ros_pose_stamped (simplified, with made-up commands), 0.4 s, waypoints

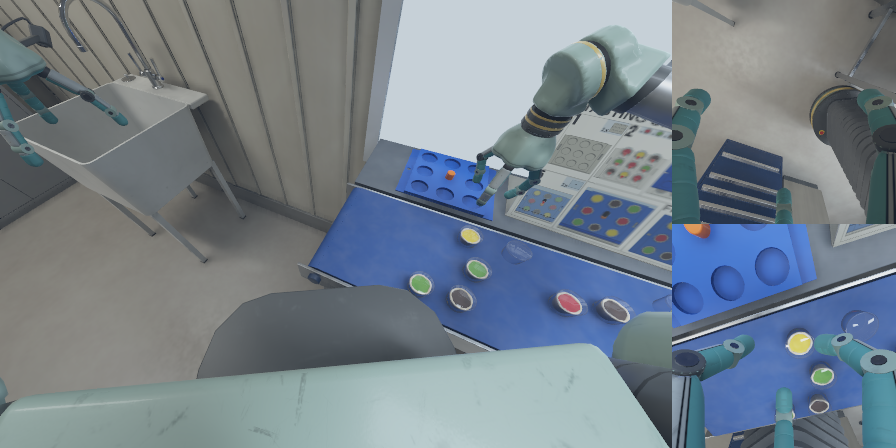R 425 -380 141, -1 0 -100, -98 -21 1, 66, tips 0 -40 147, 36 20 147, -36 21 147. L 520 458 271, 0 0 -100, 39 -92 0, 142, tips 0 82 147, 71 -41 147, -71 -41 147. Base. Camera 98 -6 507, 58 -5 -81, -8 -100 0
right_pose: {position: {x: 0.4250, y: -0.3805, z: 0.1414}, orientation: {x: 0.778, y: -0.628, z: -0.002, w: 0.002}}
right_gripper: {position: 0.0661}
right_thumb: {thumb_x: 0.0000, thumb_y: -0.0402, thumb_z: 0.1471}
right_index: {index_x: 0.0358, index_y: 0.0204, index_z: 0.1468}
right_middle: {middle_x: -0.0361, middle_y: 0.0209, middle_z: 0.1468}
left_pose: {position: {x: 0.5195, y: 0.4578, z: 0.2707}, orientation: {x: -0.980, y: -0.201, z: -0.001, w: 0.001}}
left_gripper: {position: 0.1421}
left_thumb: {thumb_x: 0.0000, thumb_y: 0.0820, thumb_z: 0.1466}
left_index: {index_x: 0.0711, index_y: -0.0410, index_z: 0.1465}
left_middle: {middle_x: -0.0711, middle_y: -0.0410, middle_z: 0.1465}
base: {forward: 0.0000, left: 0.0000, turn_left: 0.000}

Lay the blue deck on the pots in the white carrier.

right_pose: {position: {x: 0.5034, y: -0.3922, z: 0.1106}, orientation: {x: 0.777, y: -0.629, z: 0.001, w: 0.001}}
right_gripper: {position: 0.0476}
right_thumb: {thumb_x: 0.0000, thumb_y: -0.0303, thumb_z: 0.1459}
right_index: {index_x: 0.0254, index_y: 0.0146, index_z: 0.1456}
right_middle: {middle_x: -0.0266, middle_y: 0.0152, middle_z: 0.1458}
left_pose: {position: {x: 0.5195, y: 0.4574, z: 0.2709}, orientation: {x: -0.980, y: -0.201, z: -0.001, w: 0.001}}
base: {forward: 0.0000, left: 0.0002, turn_left: 0.000}
